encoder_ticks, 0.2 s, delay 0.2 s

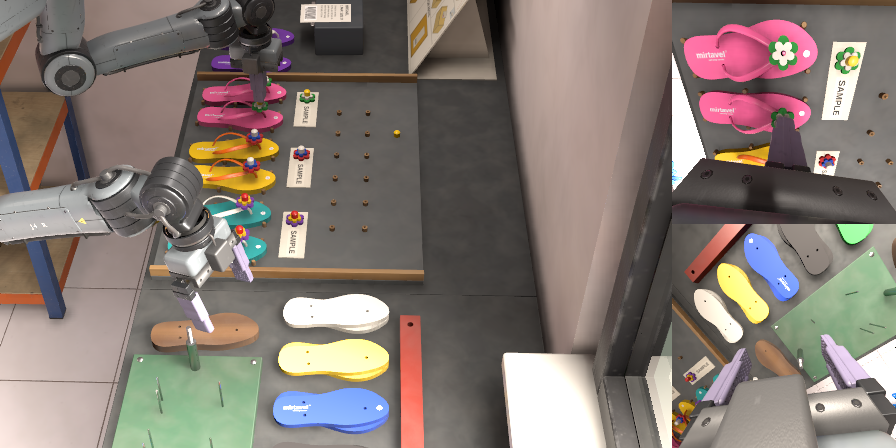R joints 18 -6 -16 97 0 -101 17, 545 -87 1005, 24 8 -97, 1 -100 -8, 94. L joints -11 -10 50 115 11 -100 -134, 215 499 882, 0 0 -100, 95 31 0, 0. Torso joints 549. Base. Camera 1195 -847 2080, -37 62 -69, 87 50 -1
2250,1985,1862,3149,2052,899,2241,94,1925,1932,2617,3356,2172,907,527,0,549,0,0,2048

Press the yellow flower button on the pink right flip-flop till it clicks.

2249,1986,1863,3153,2052,894,2240,94,1924,1926,2616,3341,2172,924,527,0,547,0,0,2048
